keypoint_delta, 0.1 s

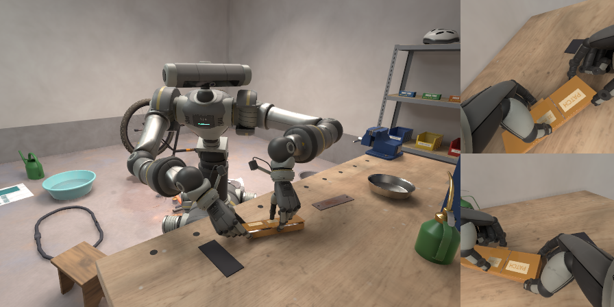R 53 425 588, 68 68 27, 27 11 -96, 24, tips 11 15 104, 13 65 104, 5 38 53, -8 35 48, -18 35 44. L 136 417 608, -14 98 11, -27 -15 95, 20, tips 14 -16 104, 13 -60 105, 5 -37 53, -8 -34 48, -18 -34 43. Camera 444, 1 34 94, 100 -2 0

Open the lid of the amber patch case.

R500501499504501487496498516t509540483i506455479m500500500r500500500l500500499 L498497510509507464500498495t503461483i507539482m500499500r499499499l500500500
